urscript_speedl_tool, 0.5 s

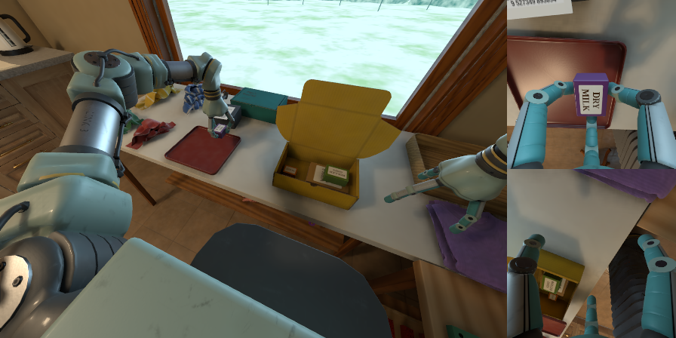R 426 372 223, -2 99 14, -52 11 -85, 142, tips 0 -82 147, 71 41 147, -70 41 147. L -145 435 594, 0 100 0, 99 0 16, 47, tips 0 31 146, 28 -17 146, -26 -15 146. Base. Head 23 49. Camera 521, 0 75 66, 100 0 0

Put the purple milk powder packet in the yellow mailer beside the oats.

speedl(in_tool([0.001, 0.000, 0.000, 0.00, 0.00, 0.00]), a=5) # right
rq_move(0) # right
set_thumb([0.000, 0.000, 0.000]) # right
set_index([0.000, 0.000, 0.000]) # right
set_middle([0.000, 0.000, 0.000]) # right
speedl(in_tool([-0.133, 0.204, -0.064, 0.00, 0.00, 1.19]), a=5) # left
rq_move(198) # left
set_thumb([0.000, 0.000, 0.000]) # left
set_index([0.001, 0.003, 0.000]) # left
set_middle([0.000, 0.000, 0.000]) # left
set_base([0.000, 0.000, 0.000])
set_head([0.00, 0.00])
